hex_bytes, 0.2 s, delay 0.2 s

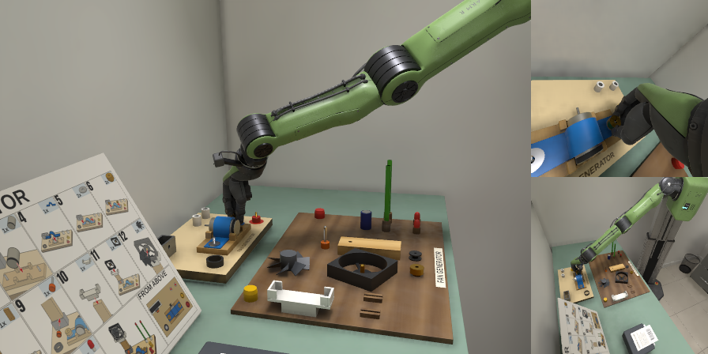R -74 372 1031, 1 100 1, -39 0 92, 9, tips 15 34 123, 25 63 126, 8 53 122, -10 43 56. Base. Camera 428, -1 27 96, 100 3 0

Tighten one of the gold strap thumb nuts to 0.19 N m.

7FB8038067F97F480DFF27E97FA8038068208157FD7EB7EC800800800800800800
